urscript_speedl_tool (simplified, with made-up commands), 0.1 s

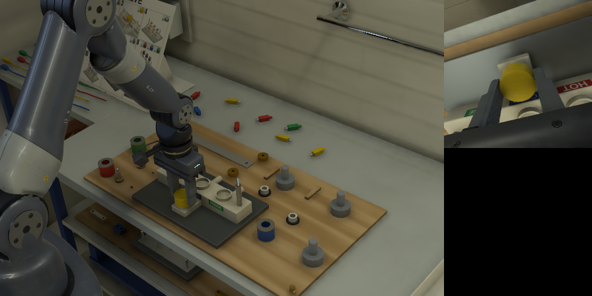R -151 944 1177, 0 100 1, -73 0 68, 40. Base. Camera 1768, -4 57 82, 100 7 0

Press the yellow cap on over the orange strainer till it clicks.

speedl(in_tool([0.000, 0.000, 0.000, 0.00, 0.00, 0.00]), a=5)
rq_move(253)
set_base([0.000, 0.000, 0.00])
